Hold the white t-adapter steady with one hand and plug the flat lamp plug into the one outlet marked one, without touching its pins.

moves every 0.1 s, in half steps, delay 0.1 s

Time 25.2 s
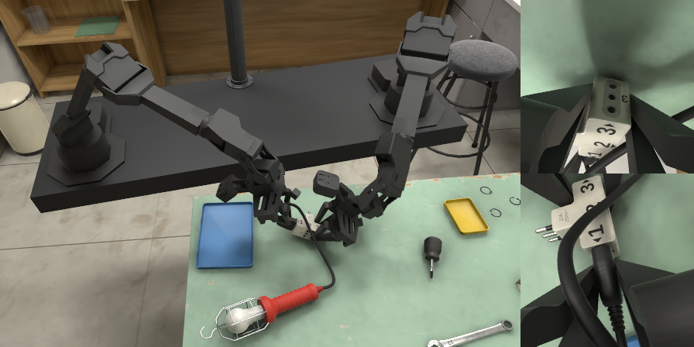C546 R506681382532594490483496402013 L522682375423564496496488401024

hold
R501478496499502496509
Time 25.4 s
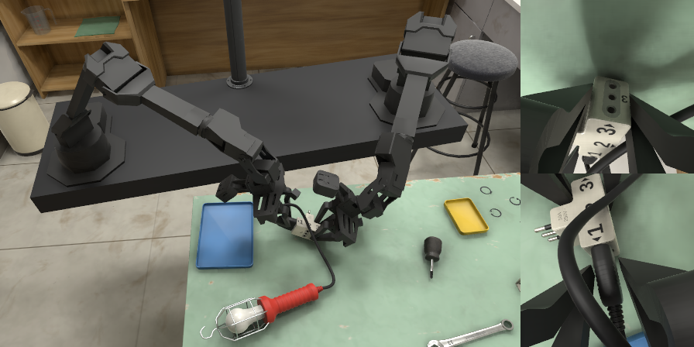C546 R505681382532594490483496402021 L522682375423564496496488401024

R500470498
R498460498
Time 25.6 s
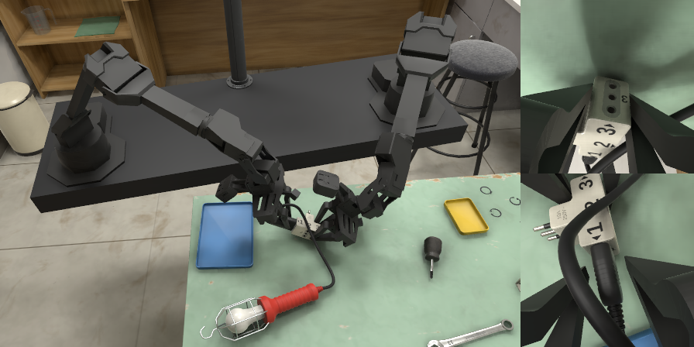C546 R505682382531595490483496402030 L522682375423564496496488401024

R496442497
R490424498
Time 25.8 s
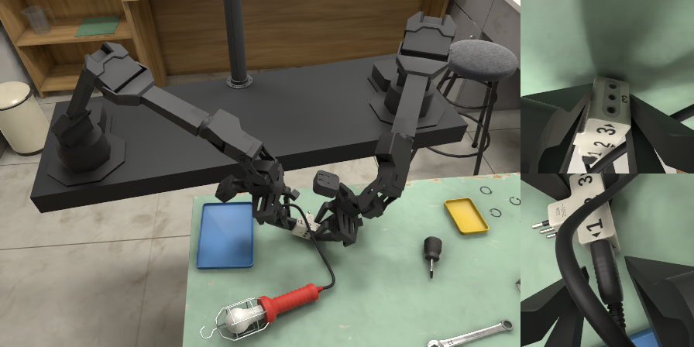C546 R505682382531595491483496402030 L522682375423564496496488401024

R482392499 L494472497494494497500
R471368501 L494466501495488491500
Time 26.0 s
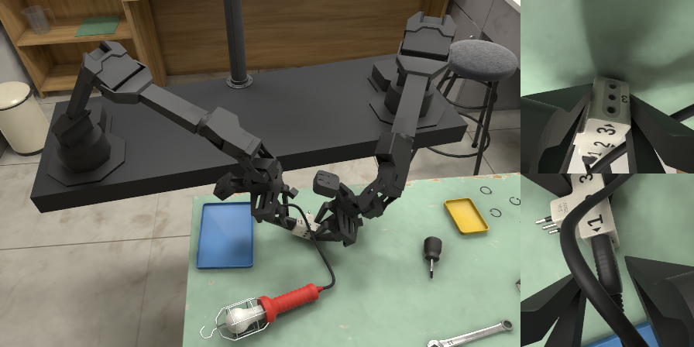C546 R504679383530595491483496402030 L522682375423564496496489401024

R451360512 L492466511497480479500
R428364528 L490470521503470470500
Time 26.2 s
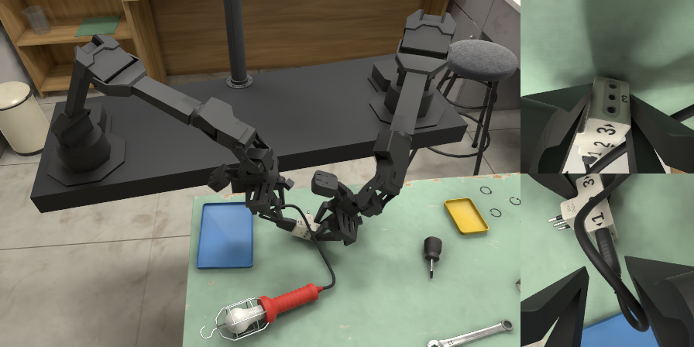C546 R501672383530595491482496402030 L522682375426567493500490401024

R401384546495500491500 L487474528504464462500
R378408558 L485478530505462458500
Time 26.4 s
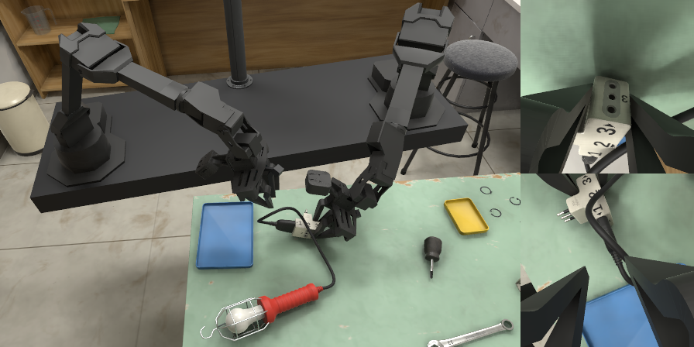C546 R495664385530595491482496402030 L522684377434574489510494401024

R383432557 L485488526504468462500
R400450548 L489500518503476470500
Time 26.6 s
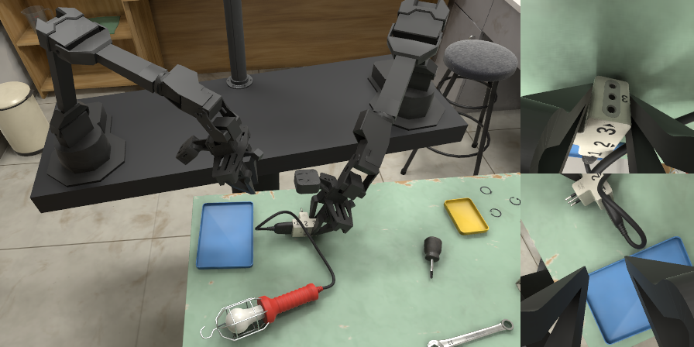C546 R485659391531595490482496402030 L521685381445582486521498402024

R434462531 L494502509499486480500
L497504506498494487500
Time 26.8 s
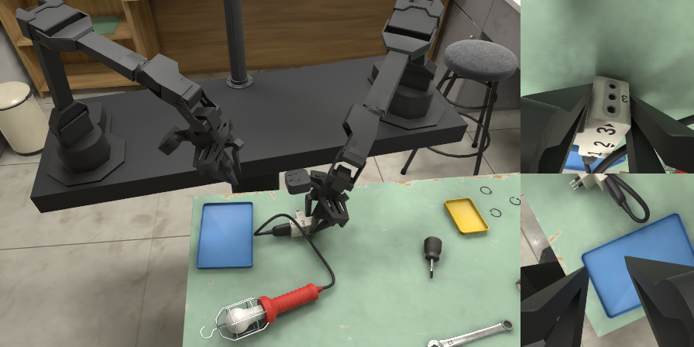C546 R477657395531595490482496402030 L520686382453587484529498404024

L497504504
hold
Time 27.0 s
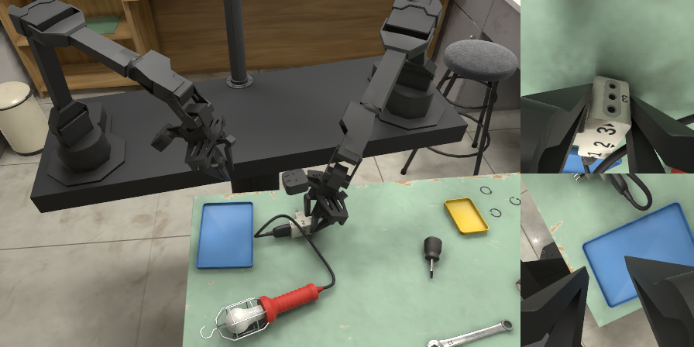C546 R474656396531595490482496402030 L520686383456588483531497405024

hold
hold
